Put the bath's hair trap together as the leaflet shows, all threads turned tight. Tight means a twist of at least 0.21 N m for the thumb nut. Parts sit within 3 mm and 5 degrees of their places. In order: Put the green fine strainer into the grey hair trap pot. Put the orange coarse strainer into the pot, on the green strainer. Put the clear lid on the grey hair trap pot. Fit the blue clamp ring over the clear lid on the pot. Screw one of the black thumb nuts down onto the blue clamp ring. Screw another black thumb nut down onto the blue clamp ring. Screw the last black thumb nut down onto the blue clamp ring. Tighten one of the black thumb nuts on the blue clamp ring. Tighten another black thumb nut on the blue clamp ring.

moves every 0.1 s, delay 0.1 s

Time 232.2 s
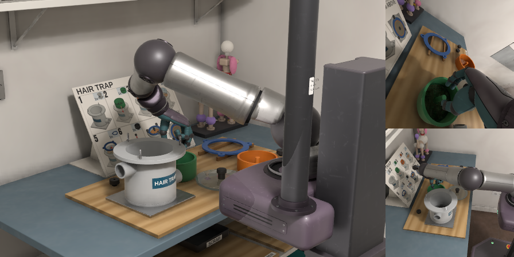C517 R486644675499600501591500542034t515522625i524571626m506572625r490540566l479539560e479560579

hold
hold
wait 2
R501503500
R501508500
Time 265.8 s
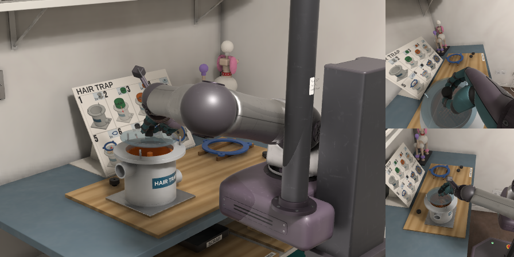C517 R471615629450569552570496572022t515528624i523567625m506562626r490543556l478542551e506567498

R501514500503500497500t501511498m500492496
R502515500
R502513500
R502510500
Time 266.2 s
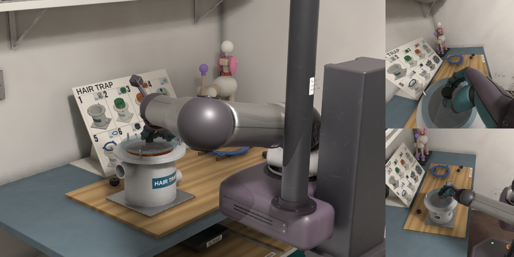C517 R471620629452569554569493572022t515527625i523566625m506562625r490543556l478542551e505572497

R502507500
hold
R501502500
hold
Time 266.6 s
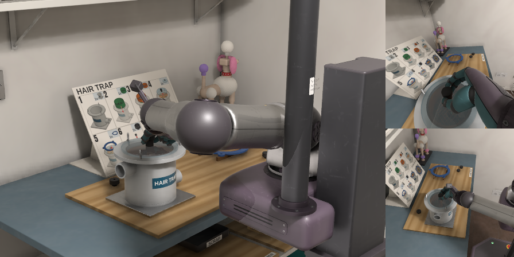C517 R471621629452569554569493572022t515527625i523566625m506561625r490543556l478542551e504573497

hold
Rt500509498i500497499m500495498
Rt500503500i500499500m500498500
R501500500t500499500i500501500m500501500
Rt500497500i500503500m500503500
Rt500495500i500505500m500505500
Rt500489499i500512500m500516500r500498504l500498504
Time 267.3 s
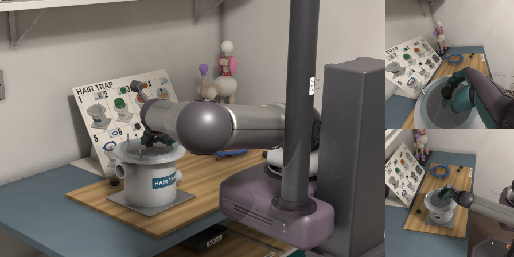C517 R471622629452569554569493572026t515525625i523569625m506564625r490543556l478542551e504573497

Rt500491499i500507500m500513500r500499503l500499503
Rt500495500i500504500r500498507l501498506
Rt500499500r500499504l501500503
Rr500500504l500500503
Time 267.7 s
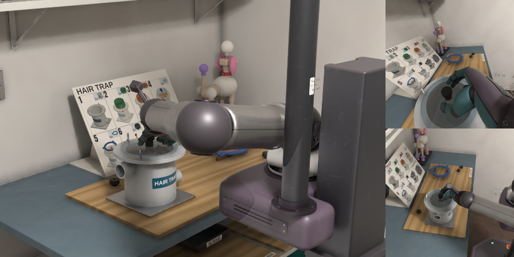C517 R471622629452569554569493572047t515516624i523577625m506577625r490541561l478540556e504573497

Rr500500502l500500502
Rr500500502
hold
Rr500499502l501500501
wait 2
R501493500l500499501
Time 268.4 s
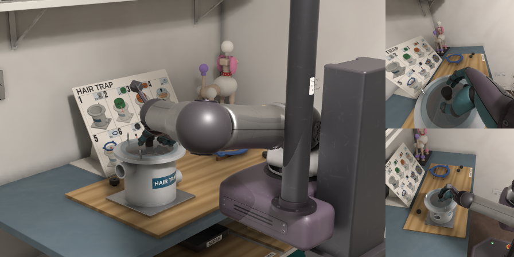C517 R471622629452569554569493572046t515516624i524577625m506577625r490540566l479540559e504573497

R502485501
R504474506498500499500
R508468513496500497500
R514470528494500496500
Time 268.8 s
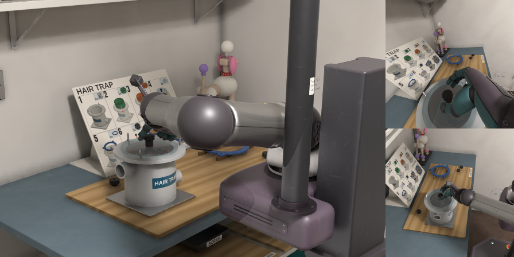C517 R472615630452570553569493572046t515516624i524577625m506577625r490540566l479539560e505568499

R521479541493500494500
R527492552492500494500
R531503558492500493500
R532513560492500493500
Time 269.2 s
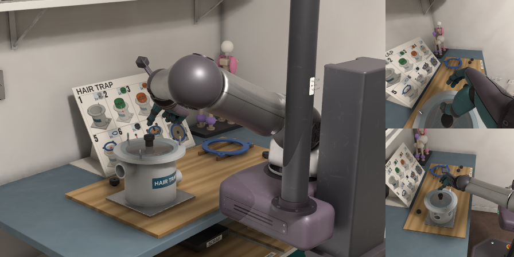C517 R479611644457578546569494572046t515516624i524577625m506577625r490540566l479539560e499551515

R533519560492500493500
R532523559492500494500
R532524559492500494500
R532525559492500494500
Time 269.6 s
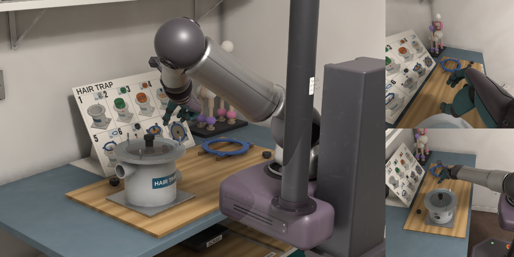C517 R489619663464585539568496573046t515516624i524577625m506577625r490540566l479539560e492540541

R532525559491500493500
R532525559491500493500
R533525559491500493500
R533525559492500494500
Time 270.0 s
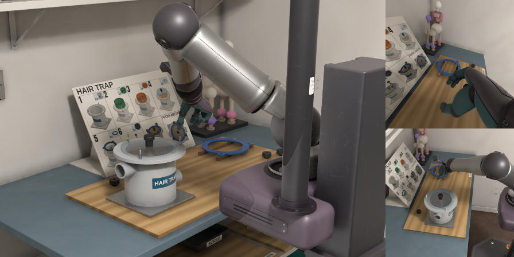C517 R498627681471591530568498573046t515516624i524577625m506577625r490540566l479539560e491537568

R533526559492500494500
R532526559492500493500
R532526559492500493500
R532526559492500493500
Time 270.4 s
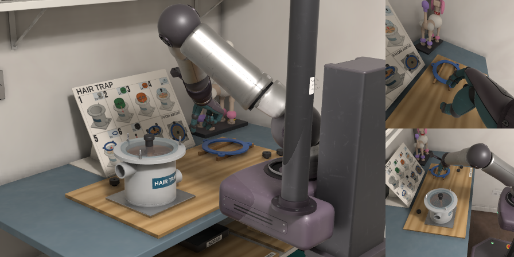C517 R508636700478595522568499574046t515516624i524577625m506577625r490540566l479539560e493542592

R532526559492500493500
R532526559492500493500
R532526558492500493500
R529527554492499494500
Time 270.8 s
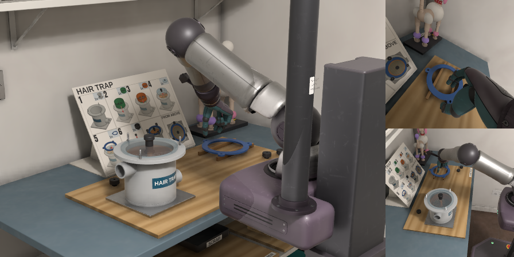C517 R518644719485598512568501574046t515516624i524577625m506577625r490540566l479539560e497553612

R526526547494500495500
R519523534495500497500
R513518521498500498500
R506511510499500499500
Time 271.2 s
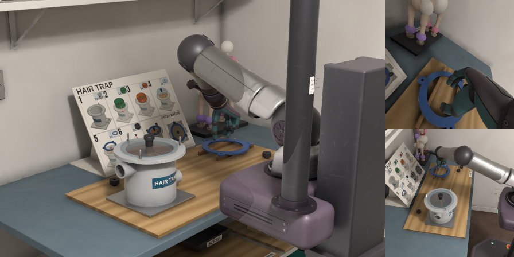C517 R525652732490599506568503574046t515516624i524577625m506577625r490540566l479539560e503564626

hold
hold
hold
hold
Ri500501500
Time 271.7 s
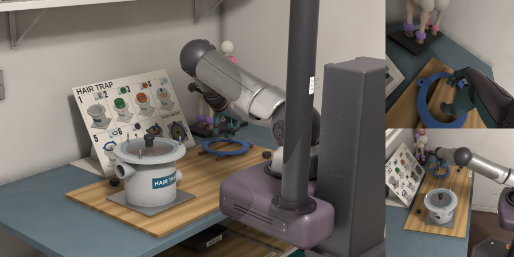C517 R526654733491599506568502574046t515516624i524577625m506577625r490540566l479539560e504566627

Rt500494501i500508502m500505501r500499505l500500501
Rt500483501i499515502m499514501r499501524l501498514
Rt500476499i498523499m498523500r496528550l499510538
Rt500479498i498520497m498523499r496561548l494542546
Rr498560527l492564526
